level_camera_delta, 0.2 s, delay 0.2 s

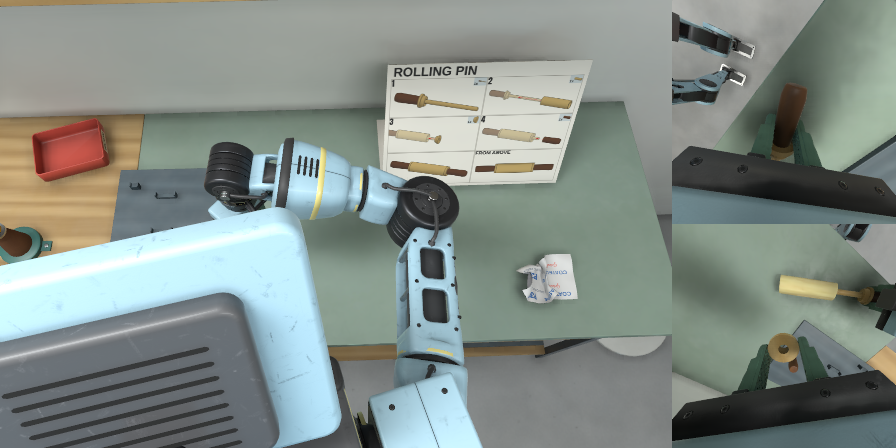R -162 901 364, 0 100 1, -65 1 -76, 38. L -305 1077 200, 0 100 0, -48 0 88, 23. Base. Camera 1097, 0 93 37, 100 0 0

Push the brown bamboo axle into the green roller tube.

R500500500500500500462 L543500521500500500477 B500500500
